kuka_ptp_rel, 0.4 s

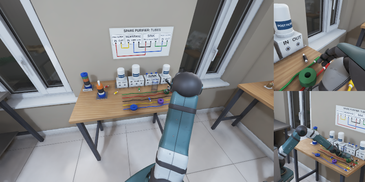R joints 47 33 100 -4 54, 552 -470 55, 63 4 -77, 6 -100 0, 68, tips 15 4 124, 21 86 125, 4 88 125. Torso joints 492. Base. Camera 16 133 636, 70 -36 -62, -46 -89 0

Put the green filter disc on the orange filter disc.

PTP_REL {A1 -1.14, A2 5.05, A3 -3.79, A4 -1.56, A5 0.07}
GRIP(52.5)
SET_thumb({thumb_x 0.0, thumb_y 5.4, thumb_z 0.0})
SET_index({index_x 0.0, index_y -6.3, index_z 0.0})
SET_middle({middle_x 0.1, middle_y -5.7, middle_z 0.0})
